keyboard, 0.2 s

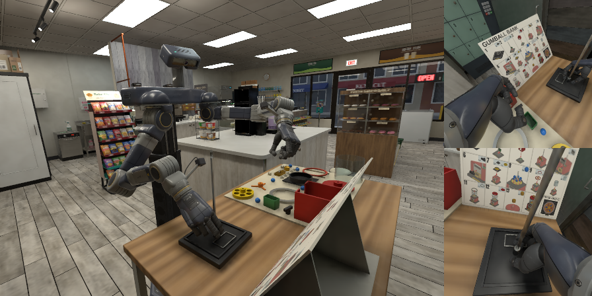R -38 372 543, 35 91 22, 52 1 -85, 23, tips 15 28 124, 23 66 125, 6 66 125, -10 41 63, -22 40 58. L 192 210 716, -40 91 -12, -34 -3 94, 13, tips 17 -27 106, 18 -67 107, 6 -44 74, -10 -40 66, -21 -39 60. Base. Camera 1314, -1 22 98, 100 4 0

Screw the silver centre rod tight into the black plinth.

R> s1 q22
